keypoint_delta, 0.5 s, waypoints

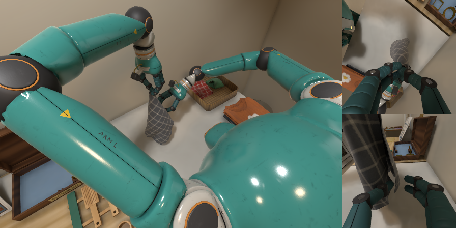R -92 590 491, -75 44 -49, -54 0 84, 22, tips 0 -20 145, 12 19 146, -12 19 147. L -95 411 433, 0 100 0, -89 0 46, 0, tips 0 7 145, 12 -3 146, -12 -2 147. Base. Camera 1545, -6 79 61, 100 8 0

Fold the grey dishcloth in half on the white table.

R495507493491500515508500489t500509500i500493500m500491500 L500500500501499500501499500t500486493i500510495m500512494 B500500500
